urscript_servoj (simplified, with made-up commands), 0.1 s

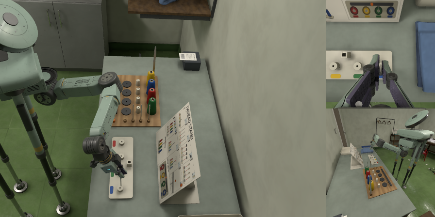R joints 28 111 88 94 92 96 79, 432 -544 957, 38 -14 -91, -35 -94 0, 5. Torso joints 614. Base. Camera 230 -1210 2187, 33 58 -74, 91 -41 8
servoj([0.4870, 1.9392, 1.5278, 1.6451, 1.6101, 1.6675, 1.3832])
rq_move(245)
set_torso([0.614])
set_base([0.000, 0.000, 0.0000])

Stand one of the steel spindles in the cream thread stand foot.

servoj([0.4910, 1.9329, 1.5353, 1.6535, 1.6152, 1.6628, 1.3712])
rq_move(254)
set_base([0.000, 0.000, -0.0001])
